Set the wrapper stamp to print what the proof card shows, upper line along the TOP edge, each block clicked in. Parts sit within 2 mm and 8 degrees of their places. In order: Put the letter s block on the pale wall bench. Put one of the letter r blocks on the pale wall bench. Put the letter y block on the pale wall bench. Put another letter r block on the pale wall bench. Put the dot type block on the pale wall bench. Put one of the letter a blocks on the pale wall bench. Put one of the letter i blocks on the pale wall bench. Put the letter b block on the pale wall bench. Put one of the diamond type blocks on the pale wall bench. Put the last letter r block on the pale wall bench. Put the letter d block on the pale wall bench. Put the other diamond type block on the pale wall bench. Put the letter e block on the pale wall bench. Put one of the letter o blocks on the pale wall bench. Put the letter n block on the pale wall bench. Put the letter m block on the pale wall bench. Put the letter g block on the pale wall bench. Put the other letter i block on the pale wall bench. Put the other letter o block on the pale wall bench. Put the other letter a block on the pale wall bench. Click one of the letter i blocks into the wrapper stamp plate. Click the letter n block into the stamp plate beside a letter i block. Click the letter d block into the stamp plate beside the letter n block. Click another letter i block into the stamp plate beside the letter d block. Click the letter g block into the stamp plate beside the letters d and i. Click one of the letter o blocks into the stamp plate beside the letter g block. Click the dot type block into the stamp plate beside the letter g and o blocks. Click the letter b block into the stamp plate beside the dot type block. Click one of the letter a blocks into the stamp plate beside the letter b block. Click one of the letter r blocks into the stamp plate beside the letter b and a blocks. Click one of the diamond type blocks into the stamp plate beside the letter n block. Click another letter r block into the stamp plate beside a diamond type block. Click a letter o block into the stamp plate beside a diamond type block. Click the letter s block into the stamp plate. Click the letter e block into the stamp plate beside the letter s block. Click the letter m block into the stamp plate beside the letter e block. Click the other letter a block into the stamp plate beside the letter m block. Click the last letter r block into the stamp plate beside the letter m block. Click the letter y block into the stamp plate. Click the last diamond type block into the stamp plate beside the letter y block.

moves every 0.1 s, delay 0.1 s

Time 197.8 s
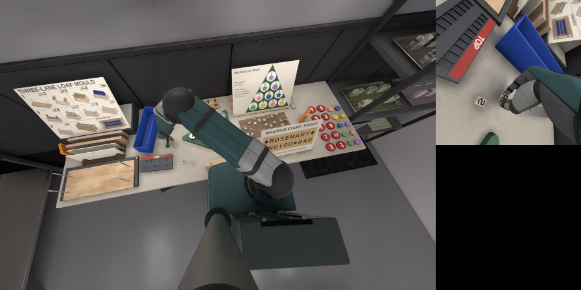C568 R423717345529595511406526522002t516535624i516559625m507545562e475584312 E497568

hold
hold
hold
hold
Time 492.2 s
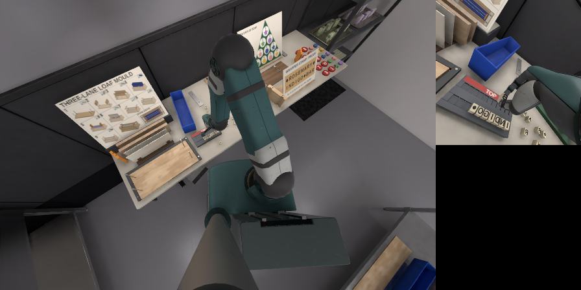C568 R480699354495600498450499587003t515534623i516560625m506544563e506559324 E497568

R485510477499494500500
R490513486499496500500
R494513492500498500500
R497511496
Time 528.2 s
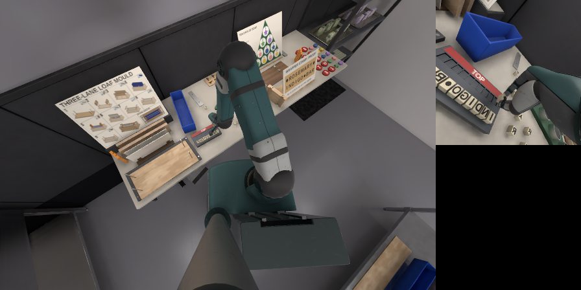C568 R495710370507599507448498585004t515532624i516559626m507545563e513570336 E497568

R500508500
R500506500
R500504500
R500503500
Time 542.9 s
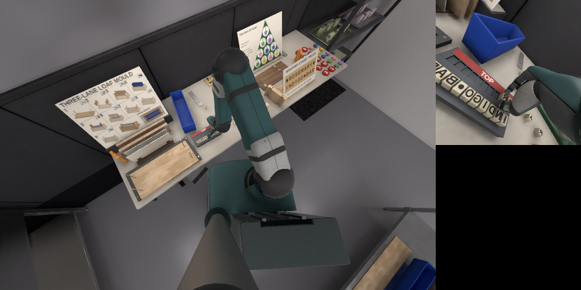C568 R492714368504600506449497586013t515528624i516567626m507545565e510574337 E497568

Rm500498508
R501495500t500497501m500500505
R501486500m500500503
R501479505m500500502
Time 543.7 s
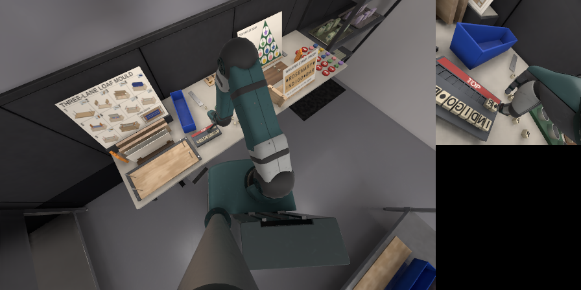C568 R493703376504600505453498588016t515525624i515568625m507543574e515565335 E497568

R508505536499504499500
R507505528500503500500
R506506521500503500500
R505507515
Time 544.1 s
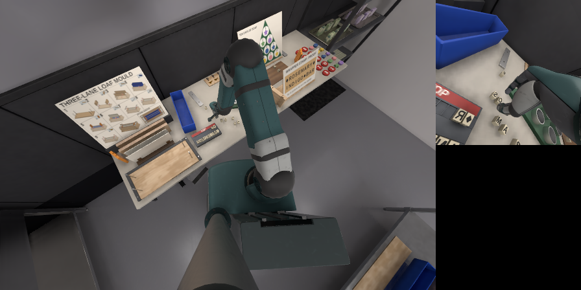C568 R496706390506600503458500591015t515525624i515568625m507543574e518570338 E497568

R503508509500501500500
R502508505
R501507502
R501506500
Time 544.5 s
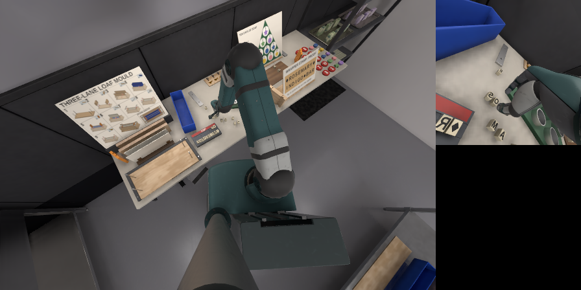C568 R497709394506600502460500592015t515525624i515568625m507543574e519573340 E497568

hold
hold
hold
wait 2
R500507501t500501500i500499500
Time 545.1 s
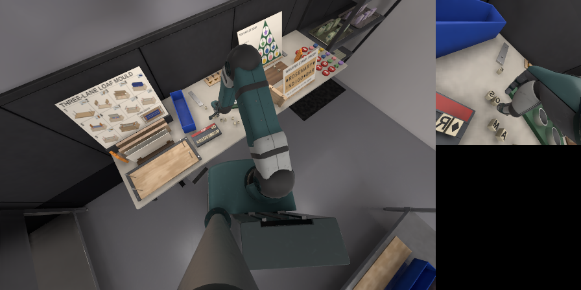C568 R497710393506600502460500591015t515525624i515568625m507543574e518574341 E497568

R500513501
R500514500
R500511500
R500509500
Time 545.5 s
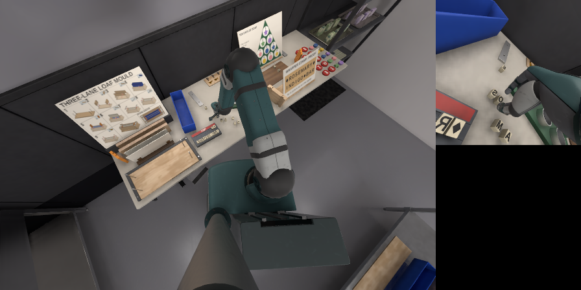C568 R497716394506600502460500591014t515526624i515568626m507543574e518579343 E497568

R500507500
hold
hold
hold
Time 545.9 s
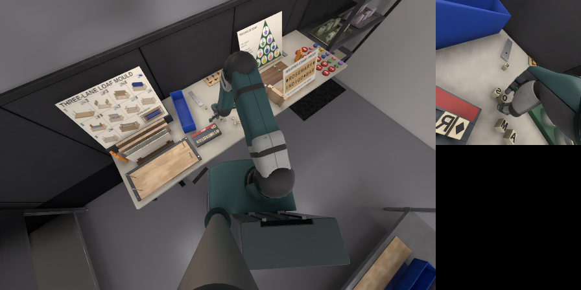C568 R497717394506600503460500591014t515526624i515568626m507543574e518581343 E497568

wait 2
Rt500505500i500495500
hold
Rt500505500i500494500
Rt500504500i501494500
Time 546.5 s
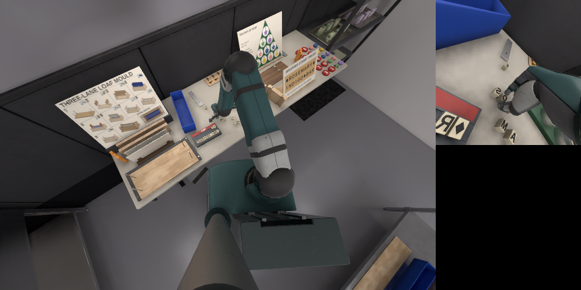C568 R497717394506600503460500591007t515531624i515563626m507543574e518580343 E497568

Rt500504500i501494500
Rt500505498i501494498
Rt502517494i503483493m500500497
Rt503528488i505473487
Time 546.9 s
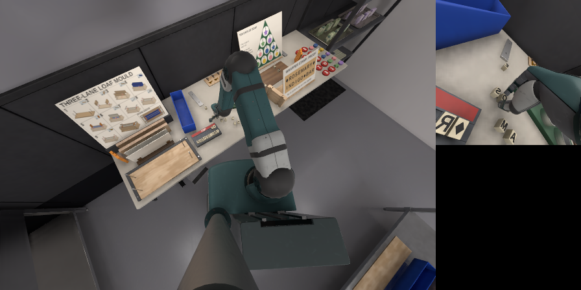C568 R497717394506600503460500591005t515532624i516560625m507543574e518580343 E497568

R500495500t504531486i506471485m500500497
R500484500i505471486m500500497
R499475493m500500497
R496469481501498501500m500500497
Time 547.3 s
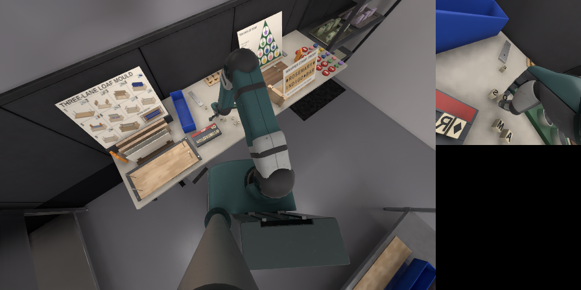C568 R497710391505600503459500591003t515534624i516560625m507544569e518575341 E497568

R490472468502496501500m500500497
R484481459502493501500
R482489458501493500500i505470485m500500497
R484495463499494500500
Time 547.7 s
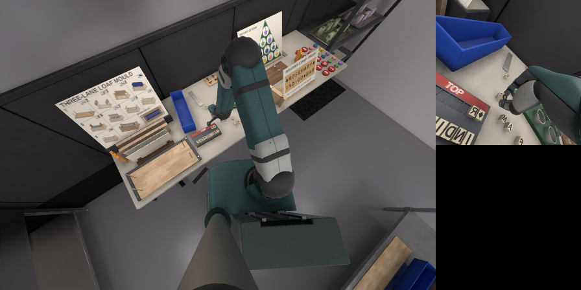C568 R491702375504600506451497587003t516534624i516560625m507544566e514564333 E497568

R488500470497496500500m500500497
R492505478497497500500
R495509486498498500500
R498511493t504529487m500501499
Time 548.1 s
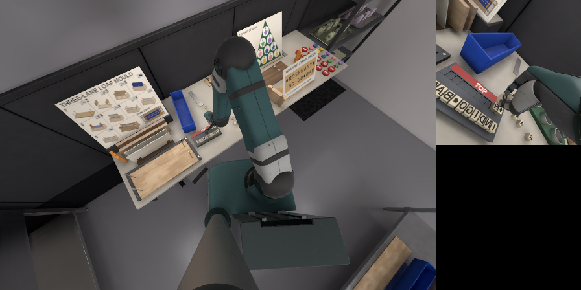C568 R488704367504600503448499585003t516534624i517560625m507544564e510564331 E497568

R499509497
R499507499
R499505500
R500502500
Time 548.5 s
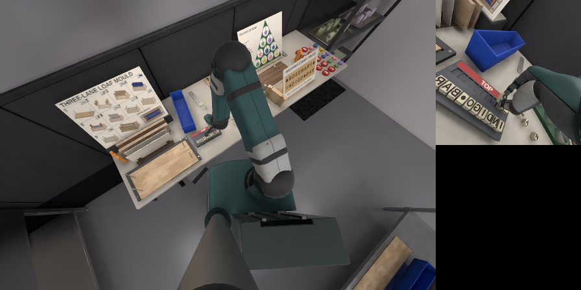C568 R488707366504600503448500585003t516534624i517560625m507545563e509567332 E497568

hold
hold
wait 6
R501503499501501501500
R502506498502501502500
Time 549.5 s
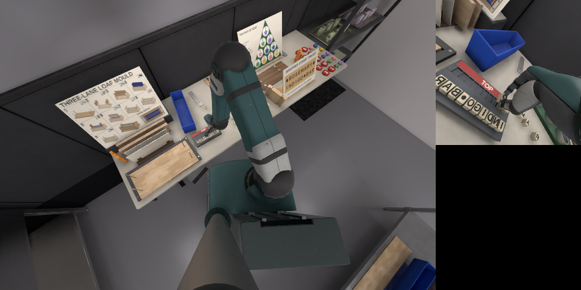C568 R488708366503600503448499585003t516534624i517560625m507545563e509568333 E497568

R501508499502501502500
R501509500
R500508500
R500506500
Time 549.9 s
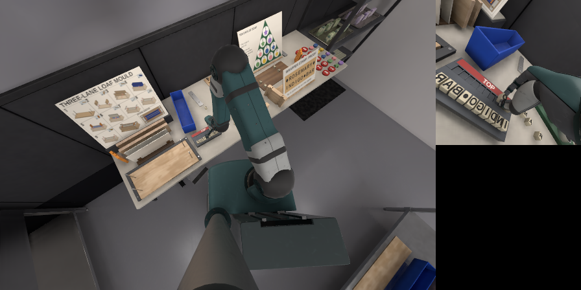C568 R488711366502600505449497586003t516534624i517560625m507545563e508572335 E497568

R500504500
R500503500
R500502500
hold
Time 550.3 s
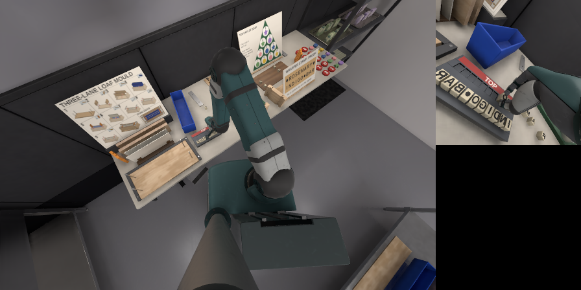C568 R488713366502600505449497586003t516534624i517560625m507545563e508573335 E497568

hold
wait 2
R500501500t505529487i505470485
R500502500
R500505500
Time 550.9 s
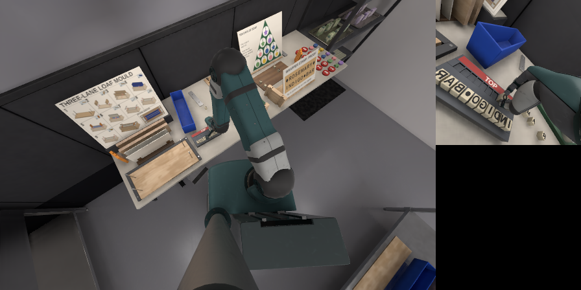C568 R488713366502600505449497586003t516534624i516560625m507545563e508573336 E497568

R500507500
R500507499
R500509499
R500509500
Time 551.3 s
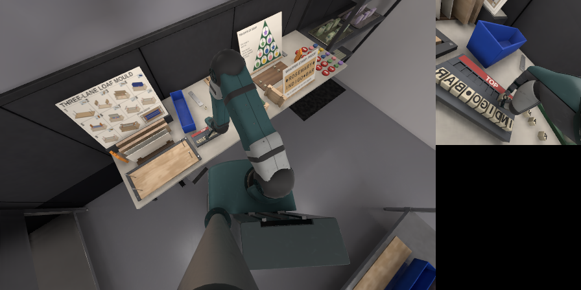C568 R488714366501600506449496586003t516534624i516560625m507545563e507575337 E497568

R500509499t503529487
hold
hold
R501505500
R501502499
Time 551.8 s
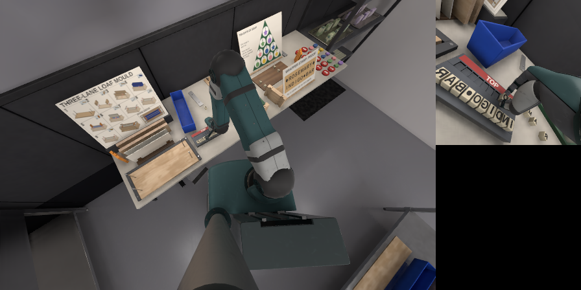C568 R488714366502600505449496586003t515534623i516560625m507545563e507574337 E497568

R500500499
R500499499
R500499499
hold
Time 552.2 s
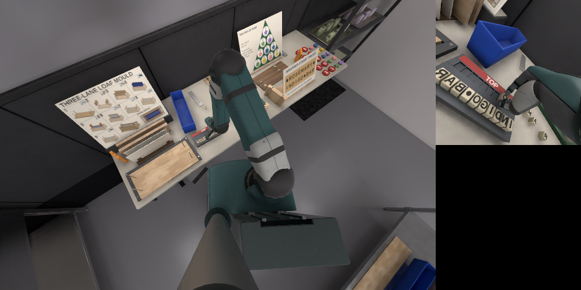C568 R488714365502600505449497586004t515534624i516560625m507545563e508574336 E497568

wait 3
Rt502515495i503484494
Rt501500500i500499500
Rt500498500i500502500
R500499500t500496500i500504500
Rt500493500i500506499m500500502
Rt500493500i500506499m500499505
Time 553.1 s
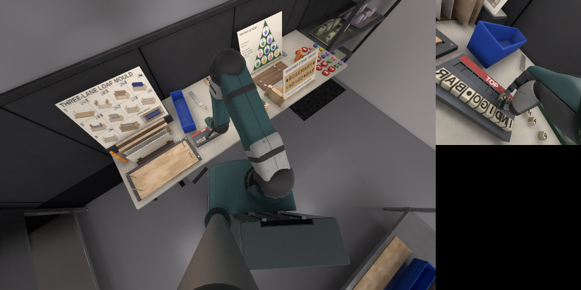C568 R488713366502600505449497586010t515529624i516565625m507545563e508574336 E497568

Rt500496500i500504500m500500506
Rm499500506
R500495500t500499501m499500506
R501486500m500500502
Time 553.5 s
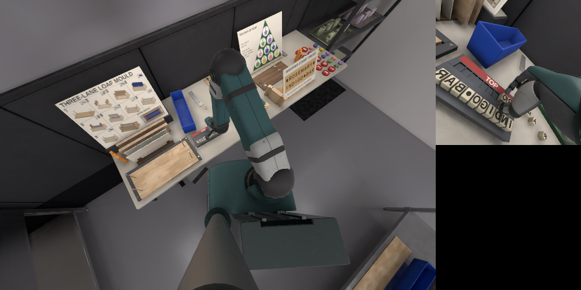C568 R488713366502600505449497586015t515526624i516569625m506544570e508573335 E497568

R501479505500501500500m500500502
R502476514500502500500i499499500m500500502
R504482526499503499500
R506493538498505499500
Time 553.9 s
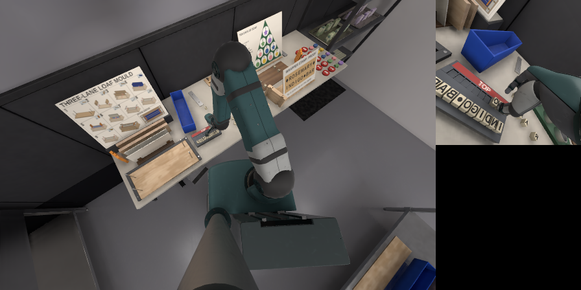C568 R489704370502600505451497587016t515525625i515569625m506544573e512565333 E497568

R506502542498506500500
R506505537499505500500
R506505529500503499500
R505506521500502499500
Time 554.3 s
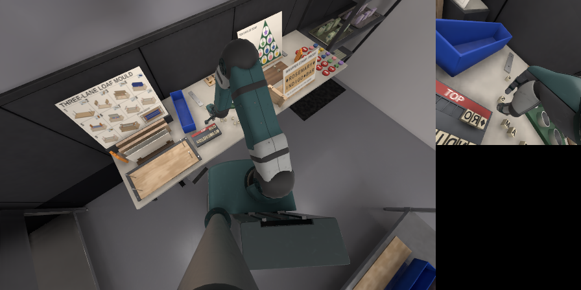C568 R491705387503600502457500590016t515525625i515569625m506544574e515569336 E497568

R503507515500502500500
R502509510
R502509505
R501507502500500500500
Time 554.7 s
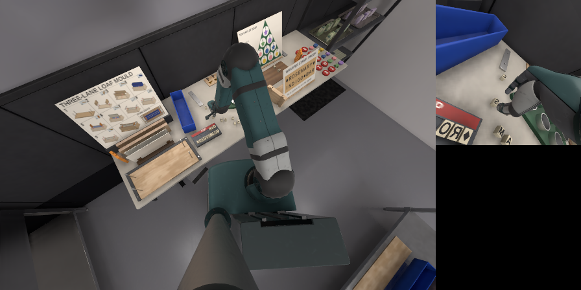C568 R492709392503600502459500591016t515525625i515569625m506544574e516573339 E497568

R500505501
hold
hold
hold
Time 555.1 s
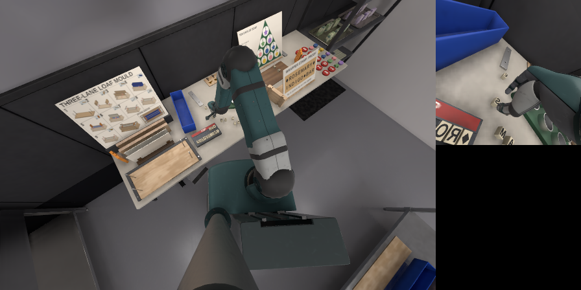C568 R492710392503600502459500591016t515525625i515569625m506544574e516574340 E497568

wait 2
R501507500t500501500i500499500
R501513499
R500514499
R500512500
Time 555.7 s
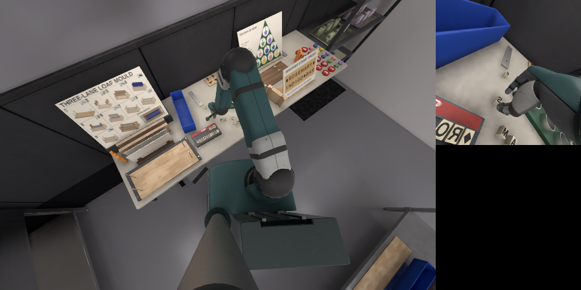C568 R492714392504600501459500591015t515526625i515568625m506544574e515578341 E497568

R500509500
R500506500
R500504500
hold
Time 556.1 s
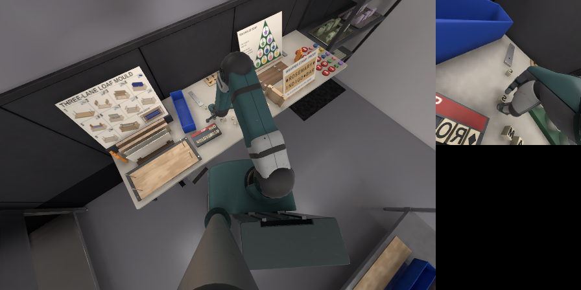C568 R492717392504600502459500591015t515526625i515568625m506544574e515581342 E497568

hold
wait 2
Rt500505500i500495500
hold
Rt500505500i500495500
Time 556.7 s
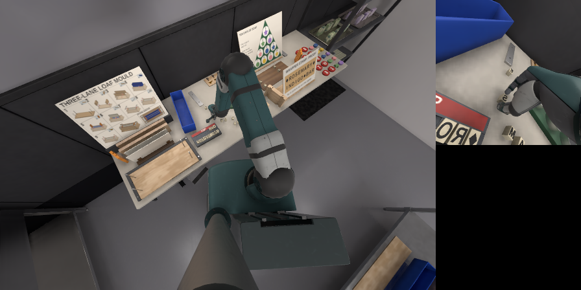C568 R492718392504600502459500591009t515530625i515564626m506544574e515581342 E497568

Rt500505500i501494500
Rt500505500i501495500
Rt500501500i500498500
Rt501512496i502488496m500500499
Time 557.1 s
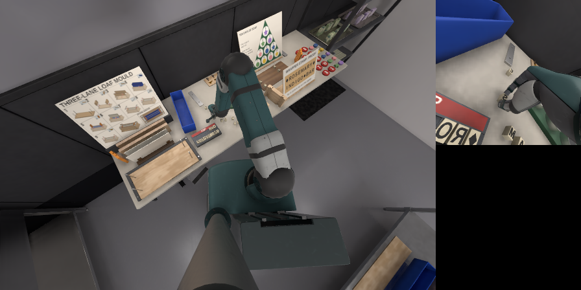C568 R492717392503600502459500591006t515532625i516562626m506544574e515581342 E497568

Rt502524490i504477490m500500497
Rt504532485i506470484
Ri505470485m500500497
R501494500t504531486i504469485m500500497
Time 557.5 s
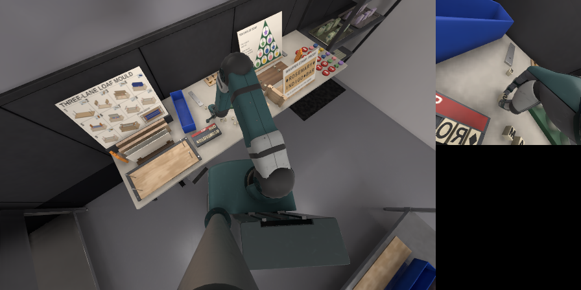C568 R492718392504600502459500591003t515534624i516560625m506544571e515581342 E497568

R500484500m500500497
R498475493500499500500m500500497
R495469481500498500500
R491473468500496500500m500500497
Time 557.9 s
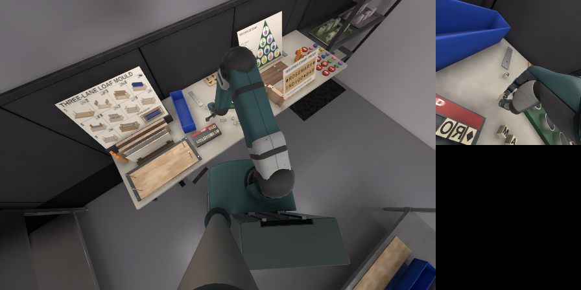C568 R490706387503600502457499590003t515534624i516560625m506544567e515571338 E497568

R488481457499494500500
R487489455499493500500
R488494460500494500500m500500497
R490499469500495500500
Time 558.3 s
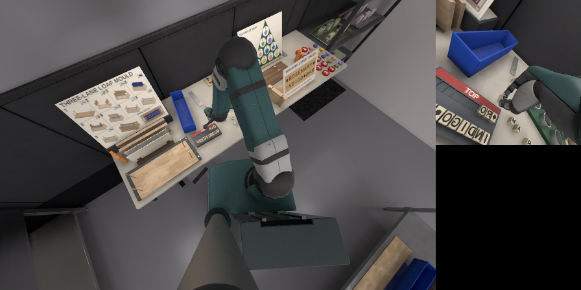C568 R486702371503600502450499586003t515534624i516560625m506544565e511563330 E497568

R493505478499496500500
R495510486
R497511493
R499510498500499500500
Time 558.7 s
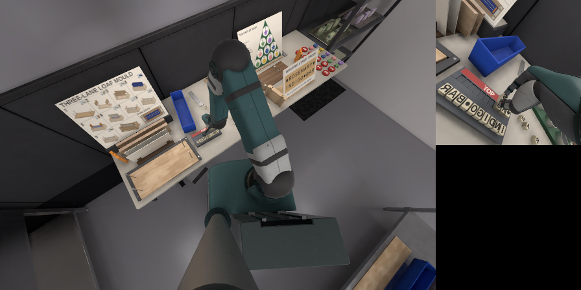C568 R484706364503600502446500584003t515534624i516560625m506544563e508565330 E497568

R499507500
R499505500
R500502499
hold
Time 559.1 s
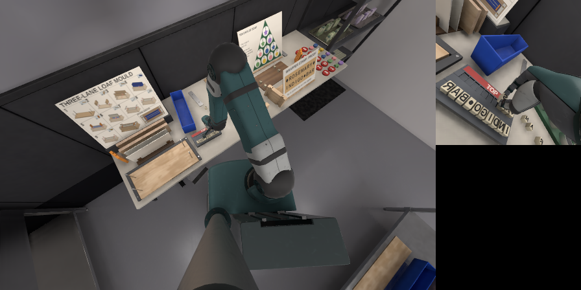C568 R484707364503600502446500584003t515534624i516560625m506544563e507567331 E497568

hold
hold
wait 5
R501503500501501502500t505530486m500501500
R502506499502502503500
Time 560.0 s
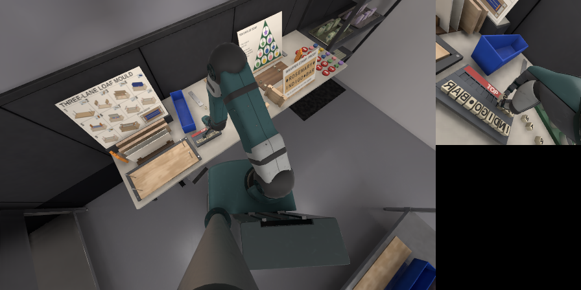C568 R484708364502600503447498585003t516534624i516560625m506545563e507568332 E497568

R502508499502502502500
R500509500
R500508500
R500506500
